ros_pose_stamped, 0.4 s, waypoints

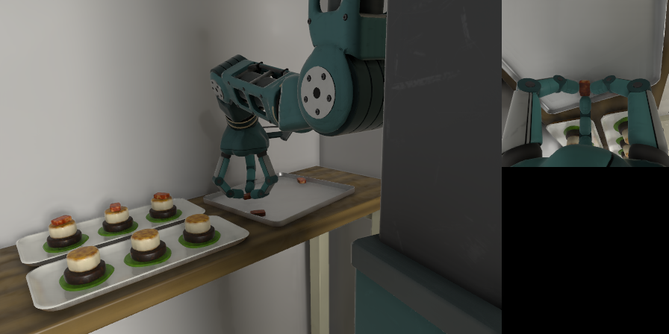R 414 6 23, 0 0 -100, -87 50 0, 19, tips 0 -19 136, 15 9 137, -15 9 136. Base. Camera -237 245 255, 91 -35 -24, -37 -93 -5
pose: {position: {x: 0.4142, y: 0.0056, z: 0.0225}, orientation: {x: 0.501, y: -0.866, z: 0.001, w: 0.002}}
gripper: {position: 0.0192}
thumb: {thumb_x: 0.0000, thumb_y: -0.0194, thumb_z: 0.1363}
index: {index_x: 0.0149, index_y: 0.0086, index_z: 0.1366}
middle: {middle_x: -0.0149, middle_y: 0.0086, middle_z: 0.1357}
base: {forward: 0.0000, left: 0.0000, turn_left: 0.000}

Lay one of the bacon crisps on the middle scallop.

pose: {position: {x: 0.3822, y: 0.0581, z: 0.0670}, orientation: {x: 0.523, y: -0.852, z: 0.002, w: 0.000}}
gripper: {position: 0.0159}
thumb: {thumb_x: 0.0000, thumb_y: -0.0175, thumb_z: 0.1351}
index: {index_x: 0.0126, index_y: 0.0070, index_z: 0.1351}
middle: {middle_x: -0.0144, middle_y: 0.0079, middle_z: 0.1353}
base: {forward: -0.0001, left: 0.0000, turn_left: 0.000}
